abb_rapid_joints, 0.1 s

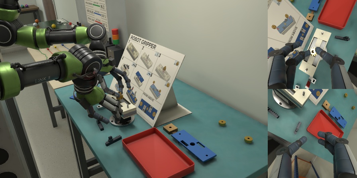R joints -29 -43 126 23 -75 57, 231 -129 132, 49 -1 -87, 68 -62 39, 29, tips 0 -24 145, 12 23 147, -12 23 147. L joints -19 -26 114 38 -91 33, 314 41 134, 41 -35 -84, -86 -46 -23, 24, tips 0 16 146, 12 -40 147, -12 -9 147. Torso joints 795. Base. Camera 88 -821 584, 28 85 -45, 93 -35 -7
T_ROB_R: MoveAbsJ [-29.3,-43.2,125.6,22.6,-75.4,57.1], vmax, fine, tool0;
T_ROB_R: g_MoveTo 29.0;
T_ROB_R: Set_thumb [0.0,-23.6,145.4];
T_ROB_R: Set_index [11.5,22.5,146.6];
T_ROB_R: Set_middle [-11.5,22.5,146.6];
T_ROB_L: MoveAbsJ [-18.7,-25.6,114.5,37.5,-91.5,32.6], vmax, fine, tool0;
T_ROB_L: g_MoveTo 23.6;
T_ROB_L: Set_thumb [0.0,15.8,146.1];
T_ROB_L: Set_index [11.5,-40.5,146.9];
T_ROB_L: Set_middle [-11.5,-9.3,146.7];
Set_torso [794.7];
Set_base [0.0,0.0,0.0];

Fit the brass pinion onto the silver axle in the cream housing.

T_ROB_R: g_MoveTo 29.5;
T_ROB_R: Set_thumb [0.0,-23.8,145.5];
T_ROB_R: Set_index [11.5,22.9,146.7];
T_ROB_R: Set_middle [-11.5,22.9,146.7];
T_ROB_L: MoveAbsJ [-18.8,-25.5,113.9,37.5,-91.0,32.3], vmax, fine, tool0;
T_ROB_L: g_MoveTo 9.2;
T_ROB_L: Set_thumb [0.0,10.1,144.3];
T_ROB_L: Set_index [11.5,-40.6,146.9];
T_ROB_L: Set_middle [-11.5,0.0,142.7];
Set_base [0.1,0.0,0.0];
